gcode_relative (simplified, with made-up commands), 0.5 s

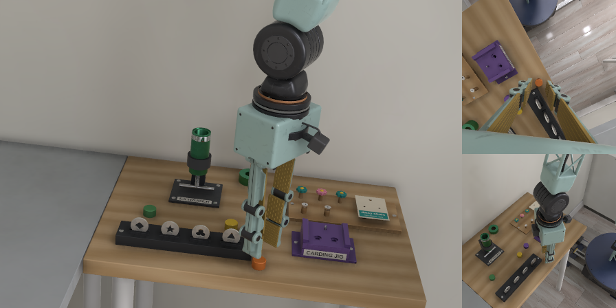R 596 -238 63, 0 0 -100, 60 80 0, 40. Camera 642 822 734, 2 -90 -44, -99 -7 10

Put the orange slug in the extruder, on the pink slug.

G91 G1 X0.7 Y-0.9 Z-25.4
